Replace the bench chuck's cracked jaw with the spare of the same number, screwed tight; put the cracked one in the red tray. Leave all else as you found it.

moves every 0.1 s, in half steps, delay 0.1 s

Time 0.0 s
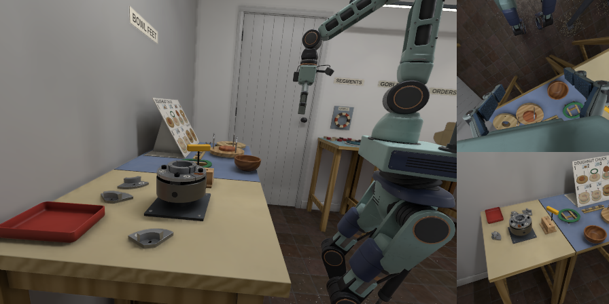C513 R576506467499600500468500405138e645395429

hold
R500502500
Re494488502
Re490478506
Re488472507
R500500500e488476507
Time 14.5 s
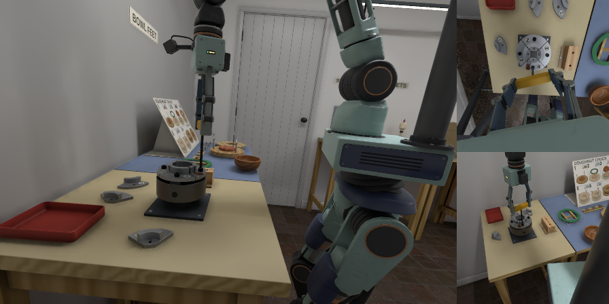C513 R485515372499600500473500596078e556399400

hold
hold
hold
hold
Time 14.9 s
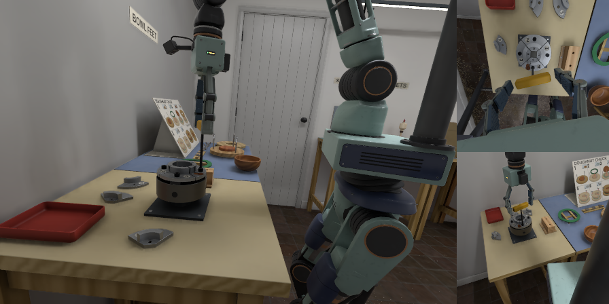C513 R485515372499600499473500596104e556399400

R500500500500512500500
R500500500500536500500
R499500498500566500500
R500500500500594500500
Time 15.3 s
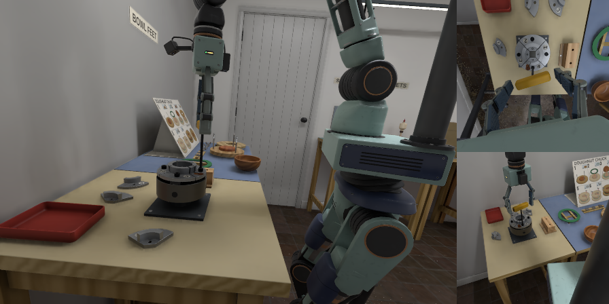C513 R485515372499600500491500600104e556399399

R500500500500610500500
R500500500502616499500
R500500500502616499500
R500500500500618500500
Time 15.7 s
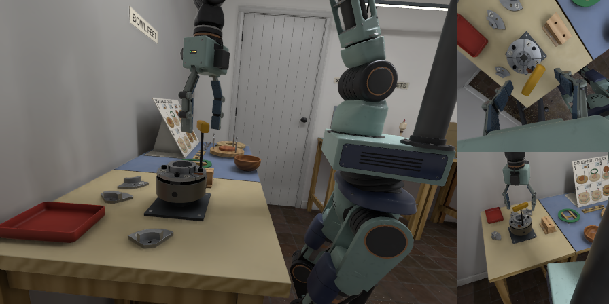C513 R485515372499600501568500574104e557399395

R500500500500618500500
R500500500500620500500
R500500500502618499500
R500500500502616499500
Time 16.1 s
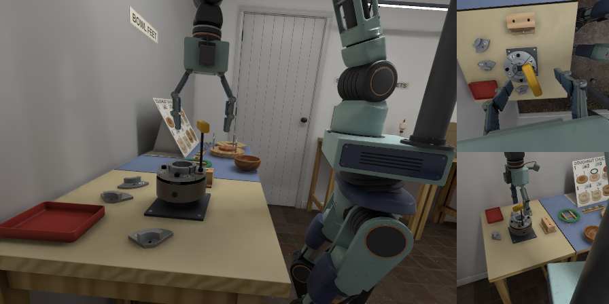C513 R485515372500600501599500483104e557399391

R500500500500618500500
R502500499500616500500
R500500500500618500500
R500500500502618499500
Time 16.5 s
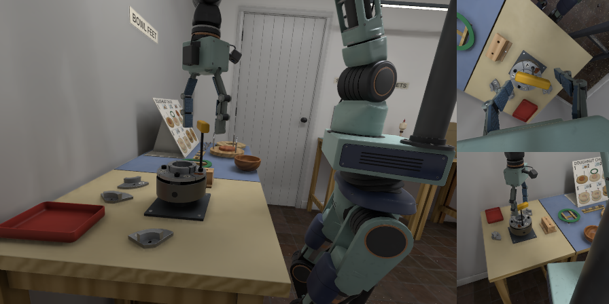C513 R485515372501600500558500419104e558399388

R500500500502618499500e507502475
R500500500501618502500
R500500500501616502500
R500500500500616500500
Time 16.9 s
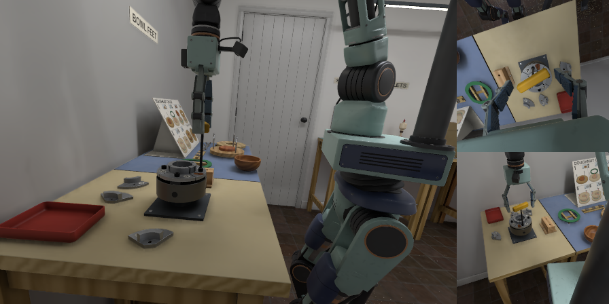C513 R485515372500600500472500404104e559399383

R500500500502616499500
R500500500502618499500
R500500500500616500500
R500500500500618500500
